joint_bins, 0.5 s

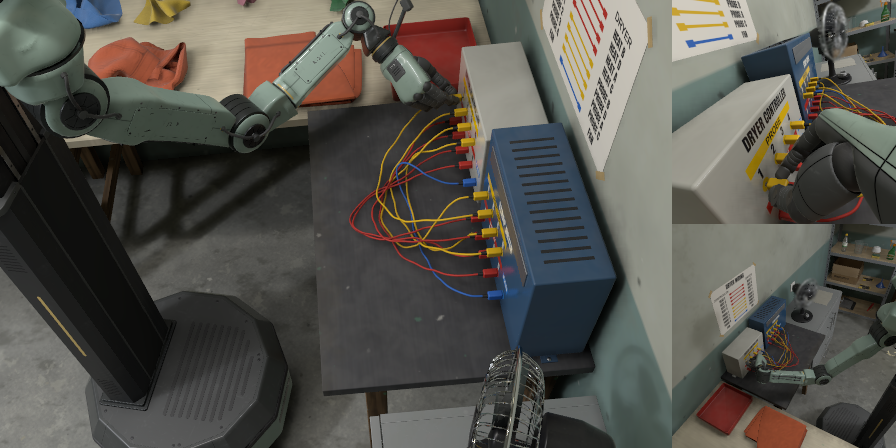R joints -51 41 68 -59 -92 133, 692 409 120, 76 18 -63, 23 -97 0, 0, tips 21 43 147, 22 70 149, 8 54 75, -14 52 67. Torso joints 592. Base. Camera 713 -761 1222, -16 58 -80, 98 17 -7

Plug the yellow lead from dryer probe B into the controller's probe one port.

128 128 127 128 128 128 0 126 113 134 125 143 136 128 128 128 128 128 128 128 128 128 128
